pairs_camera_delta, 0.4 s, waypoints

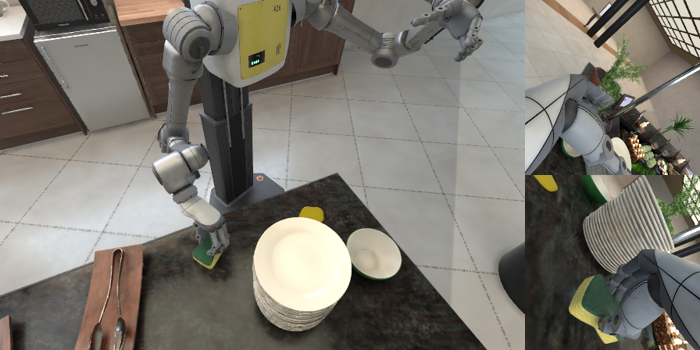R -143 192 724, -6 90 43, 89 25 -39, 37, tips 14 22 135, 26 76 136, 7 73 136, -11 65 131. L 399 -317 579, -76 56 -32, -64 -68 34, 104, tips 9 10 133, 25 -112 135, 7 -113 135, -11 -113 131. Camera 756, 2 -65 -76

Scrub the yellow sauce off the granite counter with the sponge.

R: position x=+71 y=-48 z=+43 rotation rx=+0.6 ry=-7.3 rz=-9.2 grip=-15 thumb thumb_x=+1 thumb_y=+8 thumb_z=-1 index index_x=-1 index_y=-5 index_z=-1 middle middle_x=+0 middle_y=-3 middle_z=-1 | L: position x=+1 y=+0 z=+0 rotation rx=+0.0 ry=+0.0 rz=-0.1
